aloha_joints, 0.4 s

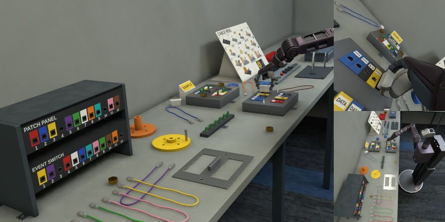R joints 77 96 -90 117 55 -48 44, 418 -424 69, 4 -8 -100, 99 -16 5, 38, tips 13 14 104, 20 65 105, 6 65 105, -8 36 47, -18 35 43. Torso joints 640. Base. Camera 132 1207 529, 40 -86 -32, -91 -40 -8
[1.352, 1.673, -1.579, 2.042, 0.954, -0.838, 0.771, 0.48, 0.013, 0.014, 0.104, 0.020, 0.065, 0.105, 0.006, 0.065, 0.105, -0.008, 0.036, 0.047, -0.018, 0.035, 0.043, 0.640, 0.000, 0.000, 0.000]

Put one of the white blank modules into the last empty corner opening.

[1.344, 1.670, -1.589, 2.044, 0.913, -0.849, 0.837, 0.29, 0.014, 0.027, 0.102, 0.020, 0.057, 0.104, 0.005, 0.060, 0.104, -0.008, 0.035, 0.047, -0.018, 0.034, 0.044, 0.640, 0.000, 0.000, 0.000]
